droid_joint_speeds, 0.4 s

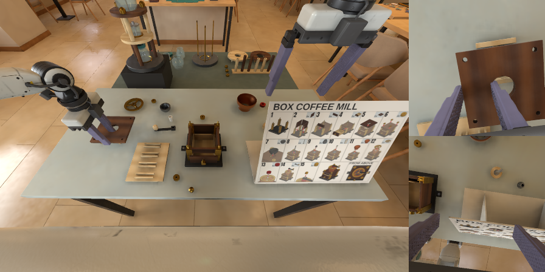R joints 119 46 -102 95 -69 98 -131, 461 -240 303, 0 0 -100, 0 -100 0, 128. L joints 102 60 -120 92 -85 71 -61, 476 378 73, 0 0 -100, 100 -1 0, 47. Torso joints 399. Base. Head 0 54. Camera 142 0 538, 58 0 -81, 0 -100 0

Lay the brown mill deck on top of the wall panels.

[0.00, 0.00, 0.00, 0.00, 0.00, 0.00, 0.00, 0.00, 0.13, -0.29, 0.12, 0.42, 0.02, 0.14, 0.68, 0.71, -0.002, 0.000, 0.000, 0.000, 0.00, 0.00]
